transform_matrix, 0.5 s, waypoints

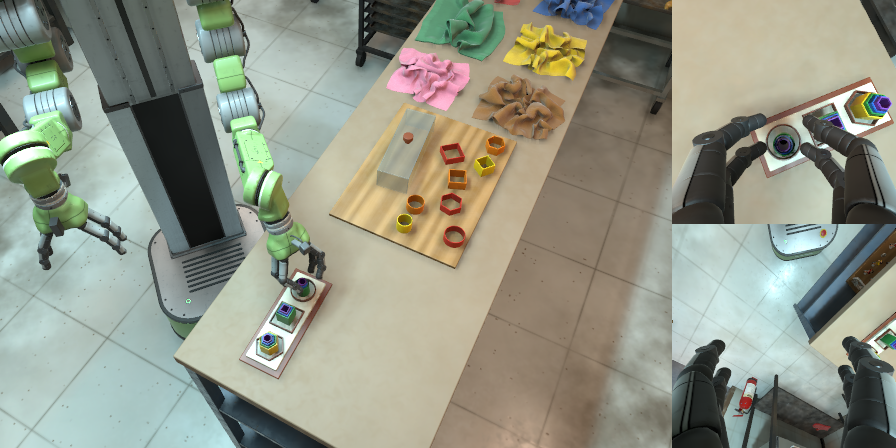R 469 -211 274, 11 0 -99, 15 99 1, 126, tips 18 -74 147, 18 74 147, -18 74 147, -18 -74 147. L 597 205 96, 42 15 -90, 32 -95 -1, 39, tips 18 28 147, 18 -27 146, -18 -28 147, -18 28 147. Base. Camera 1242 59 1237, -54 19 -82, 36 93 -2
right matrix: -0.983 0.148 0.112 0.469 0.149 0.989 -0.003 -0.211 -0.111 0.014 -0.994 0.274; gripper: 0.126; thumb: 0.018 -0.074 0.147; index: 0.018 0.074 0.147; middle: -0.018 0.074 0.147; ring: -0.018 -0.074 0.147
left matrix: 0.849 0.321 0.419 0.597 0.284 -0.947 0.150 0.205 0.444 -0.008 -0.896 0.096; gripper: 0.039; thumb: 0.018 0.028 0.147; index: 0.018 -0.027 0.146; middle: -0.018 -0.028 0.147; ring: -0.018 0.028 0.147
base: 0.000 0.000 0.000

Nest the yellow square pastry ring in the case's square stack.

right matrix: -0.983 0.148 0.112 0.469 0.149 0.989 -0.003 -0.211 -0.112 0.014 -0.994 0.274
left matrix: 0.850 0.322 0.416 0.598 0.285 -0.947 0.149 0.205 0.442 -0.008 -0.897 0.144; gripper: 0.040; thumb: 0.018 0.027 0.146; index: 0.018 -0.028 0.146
